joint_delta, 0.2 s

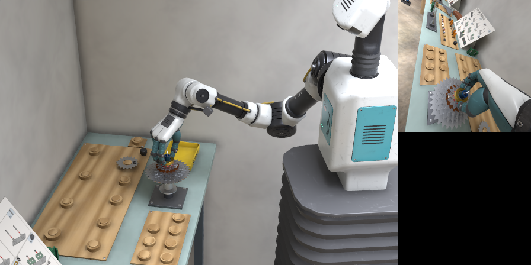R joints 14 35 111 57 -83 -25, 476 -297 151, 4 3 -100, 75 66 4, 31, tips 12 23 124, 24 69 125, 5 69 125, -10 43 56, -22 42 51. Torso joints 366. Base. Camera 495 1290 1208, -6 -85 -52, -100 7 0

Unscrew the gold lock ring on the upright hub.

R530507461570463399485t506533488i498481494m500484494r500500500l500500500 B500500500
